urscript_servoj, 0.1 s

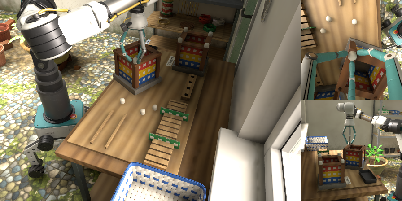R joints -32 109 58 110 -72 98 106, 454 -329 968, 0 0 -100, -34 94 0, 27, tips 0 -18 198, 19 11 199, -16 10 198. Torso joints 215. Base. Camera 330 -1150 1481, 17 73 -67, 98 -19 5
servoj([-0.5554, 1.9003, 1.0080, 1.9152, -1.2583, 1.7115, 1.8479])
rq_move(216)
set_thumb([0.000, -0.018, 0.198])
set_index([0.019, 0.011, 0.199])
set_middle([-0.016, 0.010, 0.198])
set_torso([0.215])
set_base([0.000, 0.000, 0.0000])

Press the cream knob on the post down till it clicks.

servoj([-0.5328, 1.9127, 1.0152, 1.8979, -1.2365, 1.7363, 1.8473])
rq_move(211)
set_thumb([0.000, -0.021, 0.199])
set_middle([-0.018, 0.011, 0.199])
